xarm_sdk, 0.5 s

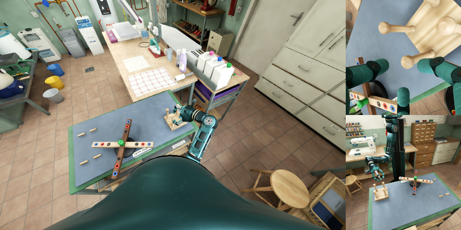R 517 -48 180, 37 53 -76, -66 -42 -62, 45, tips 0 -31 152, 26 15 152, -27 15 152. Base. Camera 102 -3 793, 57 -3 -82, -5 -100 0
arm.set_servo_cartesian([517.4, -47.6, 179.5, -141.0, 11.0, -48.6])
arm.set_gripper_position(258)
arm.move_thumb(0.0, -31.0, 152.2)
arm.move_index(26.3, 15.2, 152.1)
arm.move_middle(-26.6, 15.4, 152.1)
base.move(0.0, 0.0, 0.0)

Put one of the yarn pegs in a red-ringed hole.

arm.set_servo_cartesian([526.1, -32.0, 148.4, -141.0, 11.0, -48.6])
arm.set_gripper_position(161)
arm.move_thumb(0.0, -24.9, 151.7)
arm.move_index(19.7, 11.5, 151.2)
arm.move_middle(-20.0, 11.7, 151.2)
base.move(0.1, 0.0, 0.0)
